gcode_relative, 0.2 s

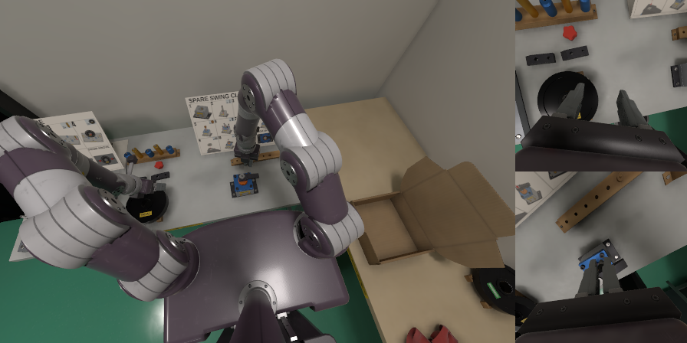R 426 -59 166, 1 -1 -100, -40 -92 0, 12. L 395 335 172, 36 -14 -92, -35 -94 1, 60. Base. Camera 5 -11 900, 45 -9 -89, -20 -98 0

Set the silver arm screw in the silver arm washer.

T1 G91 G1 X-24.5 Y21.1 Z11.2 A0.1 B0.0 C14.4 S0.4
T2 G91 G1 X-0.1 Y0.3 Z-0.1
